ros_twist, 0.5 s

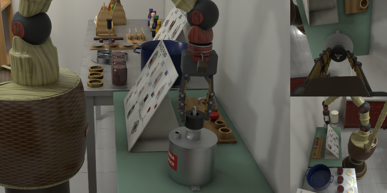R 561 -269 1003, -1 1 -100, 100 6 -1, 54. Camera 462 -1364 1510, -4 92 -39, 100 4 1

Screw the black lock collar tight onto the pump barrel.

twist: {linear: {x: 0.000, y: 0.001, z: -0.045}, angular: {x: 0.00, y: 0.01, z: -0.60}}
gripper: {position: 0.051}
